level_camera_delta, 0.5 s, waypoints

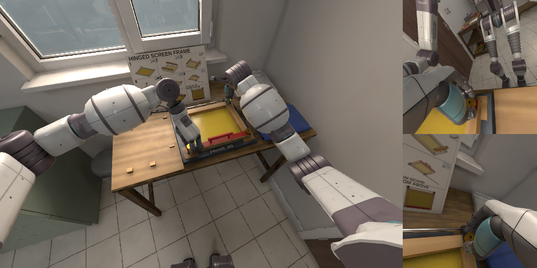R 152 561 657, -1 100 -1, 25 1 97, 21, tips 21 37 153, 34 77 154, 9 80 155. L -51 562 352, 2 100 1, -73 1 69, 20, tips 22 -38 153, 34 -79 155, 9 -77 154. Base. Head -8 54. Camera 641, 0 81 59, 100 0 0

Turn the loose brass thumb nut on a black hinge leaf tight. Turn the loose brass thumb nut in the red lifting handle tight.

R501500499500436498513t500493500i500509500m500507500 L499500499499441501513t500507500i500493499m500492500 B500500500 E500500
